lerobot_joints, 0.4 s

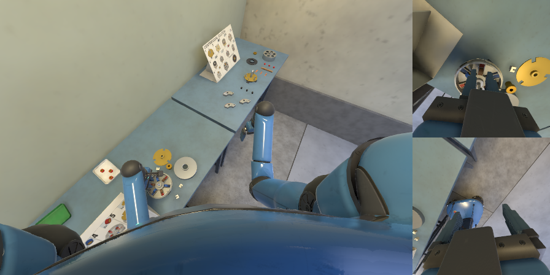R joints 15 11 104 0 -115 -15, 475 -324 179, 0 0 -100, 0 -100 0, 94. L joints 7 -15 115 0 -100 69, 341 247 86, 0 -1 -100, 97 -23 0, 23. Torso joints 845. Base. Camera 97 -11 895, 50 -8 -86, -17 -99 0
{"right_j1.pos": 15.3, "right_j2.pos": 11.0, "right_j3.pos": 104.3, "right_j4.pos": 0.0, "right_j5.pos": -115.2, "right_j6.pos": -15.3, "right_grip.pos": 100, "left_j1.pos": 7.3, "left_j2.pos": -14.9, "left_j3.pos": 115.2, "left_j4.pos": 0.4, "left_j5.pos": -100.1, "left_j6.pos": 69.4, "left_grip.pos": 25, "t1.pos": 845.0, "forward.pos": 0.0, "left.pos": 0.0, "turn_left.pos": 0.0}

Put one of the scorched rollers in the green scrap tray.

{"right_j1.pos": 15.3, "right_j2.pos": 11.1, "right_j3.pos": 104.2, "right_j4.pos": 0.0, "right_j5.pos": -115.2, "right_j6.pos": -15.3, "right_grip.pos": 100, "left_j1.pos": 7.2, "left_j2.pos": -14.8, "left_j3.pos": 112.6, "left_j4.pos": 0.3, "left_j5.pos": -97.6, "left_j6.pos": 69.4, "left_grip.pos": 24, "t1.pos": 845.0, "forward.pos": -0.1, "left.pos": 0.1, "turn_left.pos": 0.0}
